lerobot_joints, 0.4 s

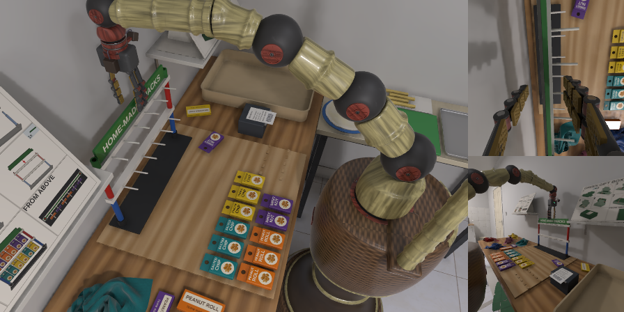R joints 0 47 5 42 0 85 -89, 820 -6 1165, -1 0 -100, -100 2 1, 59. Torso joints 255. Base. Camera 321 667 1832, 16 -63 -76, -96 -28 2
{"j1.pos": 0.4, "j2.pos": 47.3, "j3.pos": 5.4, "j4.pos": 41.9, "j5.pos": -0.2, "j6.pos": 85.4, "j7.pos": -89.1, "grip.pos": 45, "t1.pos": 255.2, "forward.pos": 0.0, "left.pos": 0.0, "turn_left.pos": 0.0}

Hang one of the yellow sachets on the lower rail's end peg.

{"j1.pos": 0.3, "j2.pos": 38.9, "j3.pos": 7.8, "j4.pos": 49.6, "j5.pos": -0.4, "j6.pos": 84.7, "j7.pos": -83.0, "grip.pos": 45, "t1.pos": 255.3, "forward.pos": 0.0, "left.pos": 0.0, "turn_left.pos": 0.0}
